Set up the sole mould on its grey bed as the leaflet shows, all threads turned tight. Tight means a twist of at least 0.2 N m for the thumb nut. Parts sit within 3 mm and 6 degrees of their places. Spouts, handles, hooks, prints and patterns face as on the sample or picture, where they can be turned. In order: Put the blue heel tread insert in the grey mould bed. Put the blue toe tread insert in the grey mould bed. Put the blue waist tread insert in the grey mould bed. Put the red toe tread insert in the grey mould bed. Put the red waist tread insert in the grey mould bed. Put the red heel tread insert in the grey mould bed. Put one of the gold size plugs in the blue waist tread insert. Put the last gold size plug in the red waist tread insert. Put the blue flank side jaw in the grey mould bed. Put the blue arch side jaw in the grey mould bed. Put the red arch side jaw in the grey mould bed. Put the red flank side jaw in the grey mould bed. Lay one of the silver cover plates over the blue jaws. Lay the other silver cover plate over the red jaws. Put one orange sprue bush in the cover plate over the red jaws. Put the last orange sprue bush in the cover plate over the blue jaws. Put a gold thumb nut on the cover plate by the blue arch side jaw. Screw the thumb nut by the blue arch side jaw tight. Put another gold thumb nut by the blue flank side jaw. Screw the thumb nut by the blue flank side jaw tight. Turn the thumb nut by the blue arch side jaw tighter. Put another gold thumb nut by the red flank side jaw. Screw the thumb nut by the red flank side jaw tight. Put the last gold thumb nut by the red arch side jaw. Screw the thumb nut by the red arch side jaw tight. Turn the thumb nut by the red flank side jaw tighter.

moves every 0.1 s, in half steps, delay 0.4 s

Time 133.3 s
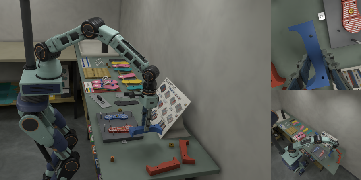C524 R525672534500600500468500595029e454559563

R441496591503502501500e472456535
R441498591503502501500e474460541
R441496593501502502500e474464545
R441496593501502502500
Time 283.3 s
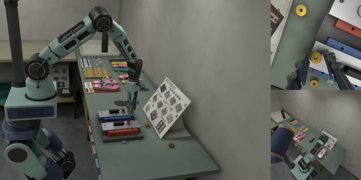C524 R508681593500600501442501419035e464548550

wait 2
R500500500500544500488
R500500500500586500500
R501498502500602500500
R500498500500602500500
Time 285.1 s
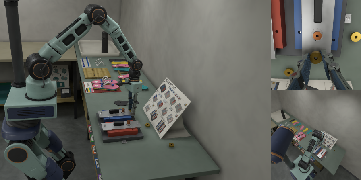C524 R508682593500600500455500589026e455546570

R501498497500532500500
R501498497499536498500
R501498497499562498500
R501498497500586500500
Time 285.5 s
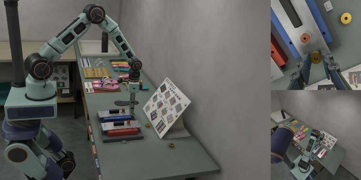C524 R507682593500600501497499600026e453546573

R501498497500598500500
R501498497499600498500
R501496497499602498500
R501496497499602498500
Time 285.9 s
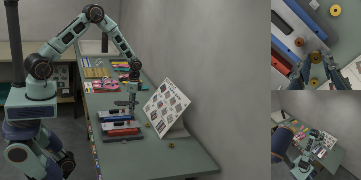C524 R507682593500600501531499595026e451547577

R501496497499604498500e476514540
R501496497499588498510
R501496497499516498509
R501496497499438498500
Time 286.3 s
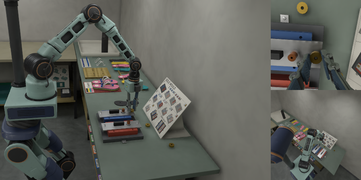C524 R508682593500600501587500549026e448549584

R497502499498402501500
R498504501498396501500
R498502501498394501500
R500500500500398500500
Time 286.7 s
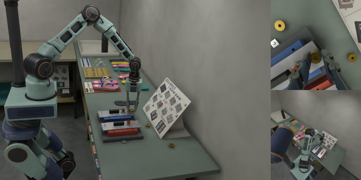C524 R508682593500600501600500500032e445551589

R498500501501396502500
R500500500498396501500
R500500500498398501500
R498500501498396501500
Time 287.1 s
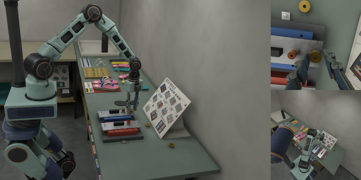C524 R508682593501600500572499569036e448548582

R500500500500398500500
R500500500501396502500
R500500500500396500500
R500500500500396500500
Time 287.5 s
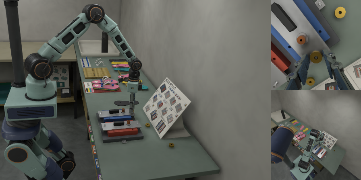C524 R508682593500600500502500600035e452546574

R500500500498396501500e514502474
R502500499498398501500
R500502500500398500500
R498502501500396500500
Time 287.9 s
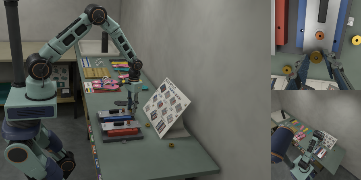C524 R508682593500600501431500573035e456546567

R498502501498396501500
R500500500498396501500
R500500500500398500500
R500500500500396500500
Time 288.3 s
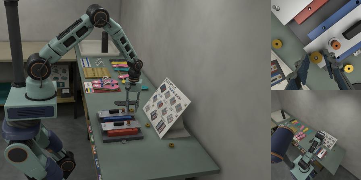C524 R508682593501600500400500503036e460546560

R498500501500396500500
R500500500500396500500
R500500500500398500500
R500502500498412501488
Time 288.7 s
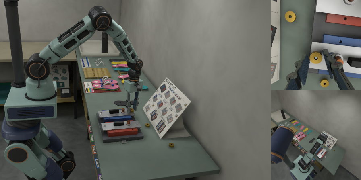C524 R508682593501600500427501431035e463548552

R500500500500484500500
R500500500500562500500
R500500500500600500500
R500498500500604500500
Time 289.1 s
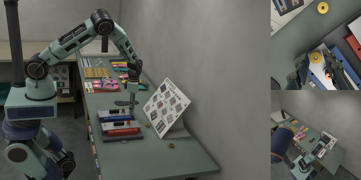C524 R508682593500600501498501400035e467551544

R500498500502604499500
R500498500500602500496
R500498500500604500500
R499498498500604500500
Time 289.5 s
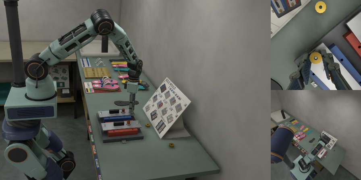C524 R508682593500600500473500404026e466550547

R499498498500604500500
R499498498500604500500
R499498498500604500500
R499498498500602500500
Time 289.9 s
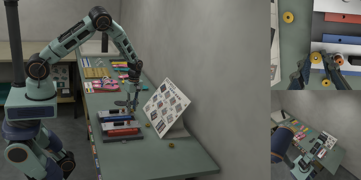C524 R508682593500600501413500451026e463548554

R499498498500604500500e479496541
R499498498500604500500
R499496498500604500500
R499496498500604500500
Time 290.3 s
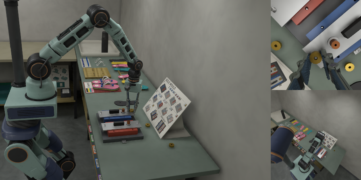C524 R508683593500600501404500527026e459546561

R499496498500604500500
R499496498500602500500
R499496498500604500500
R499496498500604500500
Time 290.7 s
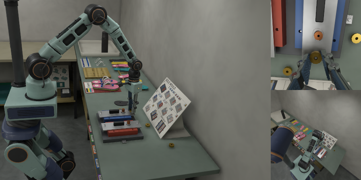C524 R508683593500600501451499587026e455546570

R499496498502604499500
R499496498501602497500
R499496498499604498500
R499496498499604498500
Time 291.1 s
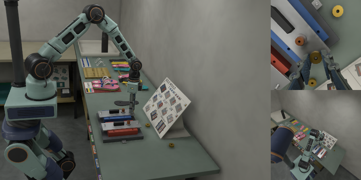C524 R508683593500600500527500596026e451547577

R499496498499604498500
R500496500499594498510
R500496500499546498509
R500496500500494500500
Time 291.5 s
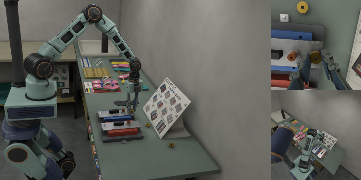C524 R508683593500600501587500549026e448549584

R499498498500470500500
R500500500500464500500
R498500501500464500500
R500502500500460500500
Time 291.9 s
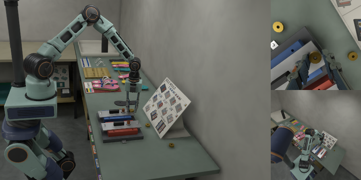C524 R508683593500600500600500491036e445551590

R500502500498438501500
R500500500498412501500
R500500500500398500500
R500500500500404500500
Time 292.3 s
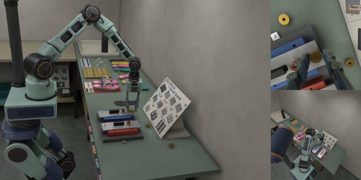C524 R508682593500600501599499515035e446550587

R500500500498442501500
R500500500500478500500
hold
hold
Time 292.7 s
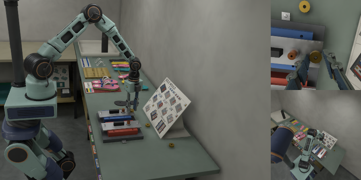C524 R508682593501600501573499569035e449548582

R500500500500544500489
R500500500500588500500
R501500502500602500500
R500500500500604500500
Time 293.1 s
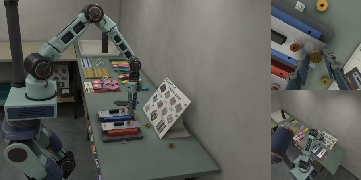C524 R508682593501600501552499586035e450547579

R500500500502602499496
R500500500502596499500e478516535
R500500500500562500500
hold
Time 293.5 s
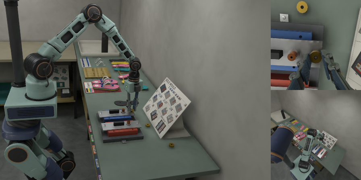C524 R508682593500600500587500549027e448549584

hold
hold
R500500500499500498510
R500500500499500498508
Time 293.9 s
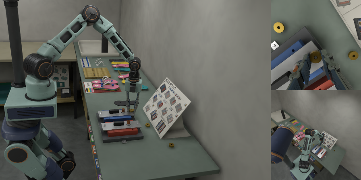C524 R508683593500600501599500486026e444552590

hold
hold
R500486500
R500464500
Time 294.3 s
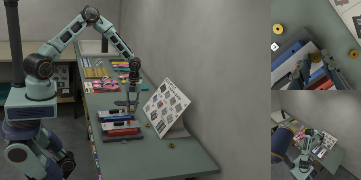C524 R508683593500600501599500485027e444552591

R499454503500494500508
R494462508500482500500
R491476516501466502500
R488490521499450503500
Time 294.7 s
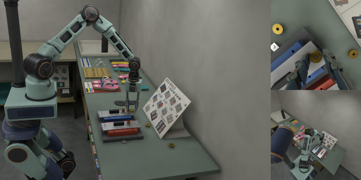C524 R508682593501600500599500485034e443551591

R487498528498432501500
R480502534498420501500
R479502537500412500500
R479500537500410500500
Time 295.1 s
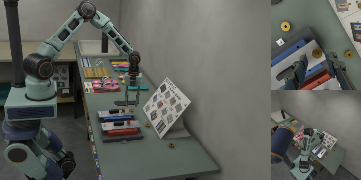C524 R506674595500600501600500499043e440547588

R477502538500406500500
R476504540499406503500
R478504540499406503500
R479504537500408500500
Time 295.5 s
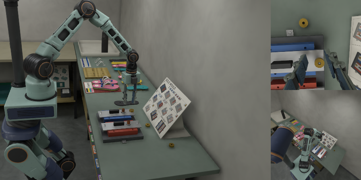C524 R503674602500600500584500554043e439544586

R477504538500410500500
R479502537500412500500
R482502534500420500500
R485502529500434500500
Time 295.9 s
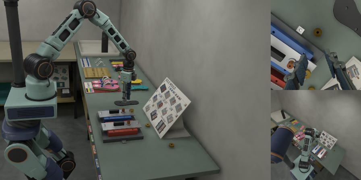C524 R498674610500600500529500596042e440543584

R486508522499448503500
R490514514499464503500
R494514508500478500500
hold
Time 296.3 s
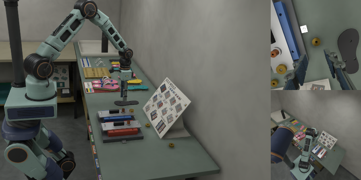C524 R493675618501600500464500593042e442543582

R500502500
hold
hold
R499504498500494500500
